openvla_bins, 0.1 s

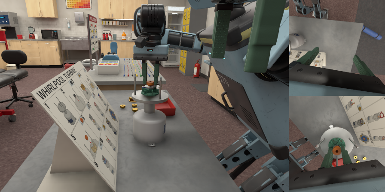R 21 -54 645, -1 95 33, -98 -8 18, 27. L 123 -57 255, -1 95 32, -4 32 -95, 110. Base. Camera 375, 1 -95 -32

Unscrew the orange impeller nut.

128 128 128 128 128 128 39 128 128 128 128 128 128 255 128 128 128
